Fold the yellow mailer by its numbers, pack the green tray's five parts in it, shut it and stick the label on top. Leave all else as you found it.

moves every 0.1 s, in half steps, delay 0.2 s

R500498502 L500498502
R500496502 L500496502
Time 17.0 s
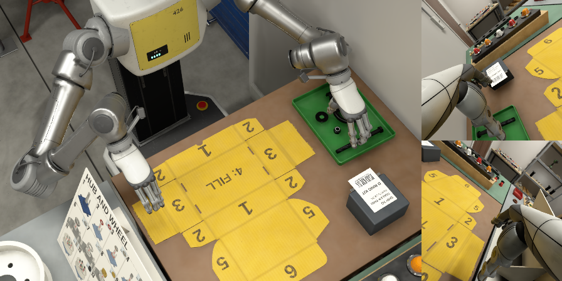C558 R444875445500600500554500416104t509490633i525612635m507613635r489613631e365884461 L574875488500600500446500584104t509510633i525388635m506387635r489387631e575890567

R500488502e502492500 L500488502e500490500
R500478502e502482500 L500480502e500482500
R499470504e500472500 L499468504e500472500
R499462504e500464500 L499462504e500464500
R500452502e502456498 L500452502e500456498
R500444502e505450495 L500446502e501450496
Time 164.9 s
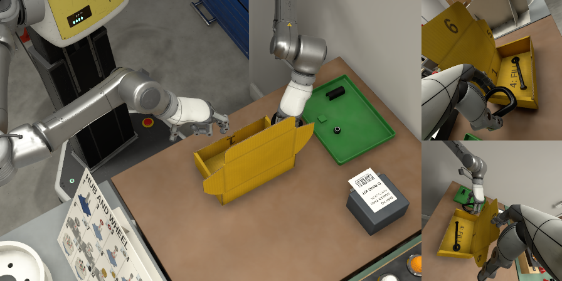C558 R479835462500600500599500516104t509490633i526612635m507613635r489543572e374788419 L535888498500600500547500588063t512489634i526410635m507410635r489453560e533826602

L428498456500536500500t501477497m500512497
L432496458498534501500t501476497i499511499
L454496473498522501500t501476497
L480496492500510500500t501475497i499512499m500513498
Lt501475497
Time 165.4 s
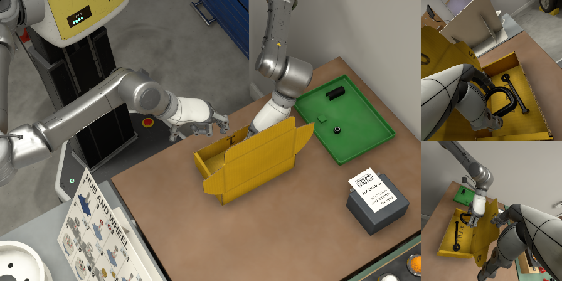C558 R479835461500600500599500516104t509490633i526612635m507613635r489543572e374788419 L518889486500600500572500569063t512489634i526410635m507410635r489453560e532828587

Lt501475497
Lt501475497
Lt501475497
Lt501475497
L499496503t501475497
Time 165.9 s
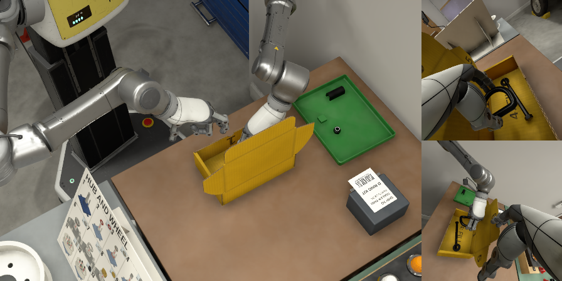C558 R479835461500600500599500516104t509490633i526612635m507613635r489543572e374788419 L517889485500600500574500568063t512490634i526410635m507410635r489453560e532828587

Lt501474497
Lt501474497
L498498501t501474496
Lt501474496
L499514496t501473496i498513499m499514497
L502544489t501473496
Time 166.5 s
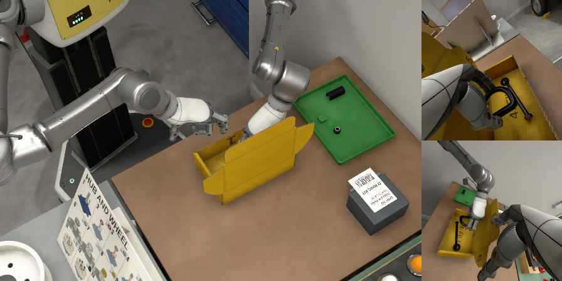C558 R479835461500600500599500516104t509490633i526612635m507613635r489543572e374788419 L517889486500600500573500568063t512489634i526410635m507410635r489453560e532828587

L505566485t501473496
L505572485t501473496
L502566492t501473496e480524473
L499556498t501473496
L498542501t501473496
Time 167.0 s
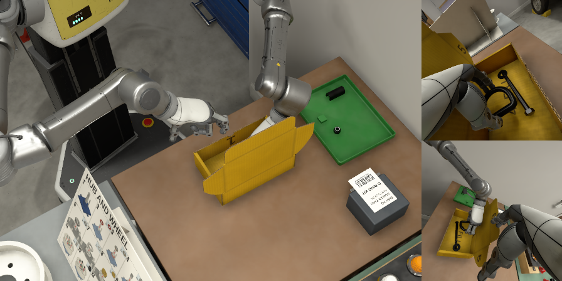C558 R479835461500600500599500516104t509490633i526612635m507613635r489543572e374788419 L518905482500600500574500568063t512489634i526410635m506410635r489453560e528835582

L498530504t501473496
L497516502t500486499i499506500m500507499
L498506501t500501500i500501500m500501500
Li500499500m500499500
Lm500499500
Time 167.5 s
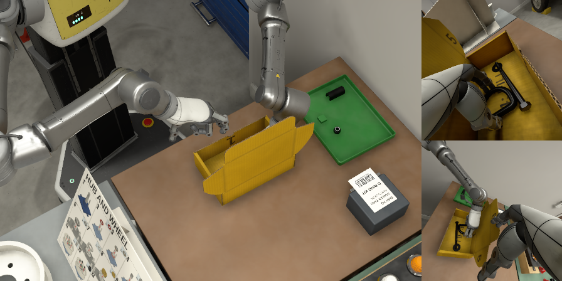C558 R479835462500600500599500516104t509490633i526612635m507613635r489543572e374787419 L518912482500600500573500568065t512491634i526410635m506410635r489453560e526838580

Lt500499500i500498500m500498500
Lt500499500i500498500
Lt499504500i500494500m500494500
Lt499507500i500489500m500490500r500502505
Lt499509499i500486499m500487500
Lt499505500i500488499m500488500r500501506
Lt500501500i500497500r500501506
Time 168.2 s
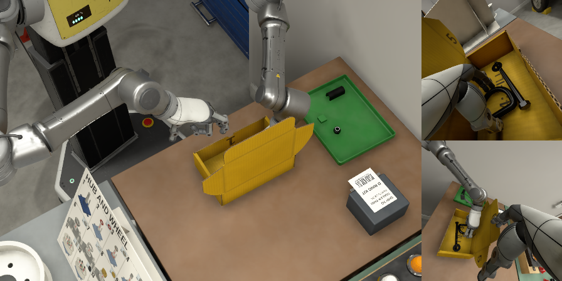C558 R479835462500600500599500516104t509490633i526612635m507613635r489543572e374788419 L519912482500600500573500568079t511497634i526401636m506402635r489454563e525838580

Li500503501m501494501r500501505
Li500505501r500501504
Lm501498501r500501502
Lm500499500
Lm500501500
